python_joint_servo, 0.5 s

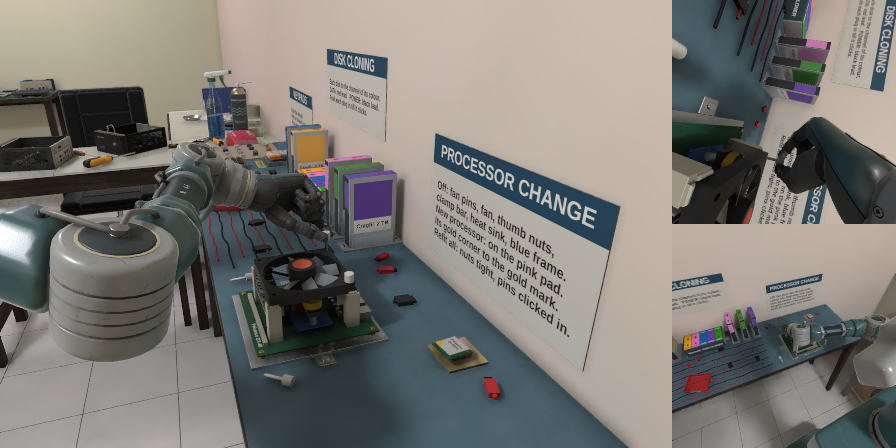R joints 73 39 -84 115 11 -78 13, 616 -93 112, 62 -58 -53, 68 73 0, 0, tips 14 36 123, 16 57 124, 7 45 63, -10 42 56, -22 42 51. Torso joints 607. Base. Camera 371 -773 429, 34 86 -38, 93 -37 -1
arm.servo_j([1.267, 0.681, -1.458, 2.006, 0.201, -1.370, 0.236])
arm.gripper.move(0.000)
arm.move_thumb(0.014, 0.036, 0.123)
arm.move_index(0.016, 0.057, 0.124)
arm.move_middle(0.007, 0.045, 0.063)
arm.move_ring(-0.010, 0.042, 0.056)
arm.move_little(-0.022, 0.042, 0.051)
torso.move(0.607)
base.move(0.000, 0.000, 0.000)

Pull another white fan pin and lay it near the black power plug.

arm.servo_j([1.283, 0.682, -1.445, 2.013, 0.232, -1.383, 0.219])
arm.move_thumb(0.017, 0.055, 0.116)
arm.move_index(0.019, 0.038, 0.116)
arm.move_ring(-0.010, 0.043, 0.055)
